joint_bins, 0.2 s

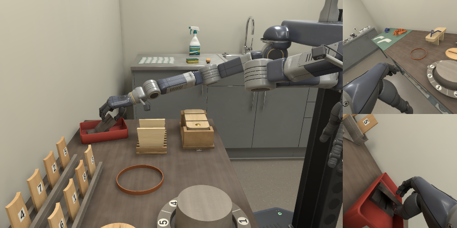R joints 29 69 -74 35 30 -19 20, 811 -346 60, 48 -26 -84, 88 16 45, 28, tips 15 24 124, 23 68 125, 6 68 125, -10 41 66, -21 40 59. L joints -15 91 64 116 -67 -94 -35, 404 435 250, 22 -14 -97, -57 -82 -1, 96, tips 15 12 123, 21 -106 124, 4 -106 125, -13 -107 122, -28 -104 102. Torso joints 528. Base. Camera 866 823 525, -27 -89 -36, -96 29 0

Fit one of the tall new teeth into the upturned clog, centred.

137 122 130 144 116 122 134 74 128 128 128 128 128 128 128 128 128 128 128 128 127 127 128 128 128 128 128 128 128 128 255 128 128 128 128 128 128 128 128 128 128 128 128 128 128 128 128 128 128 128
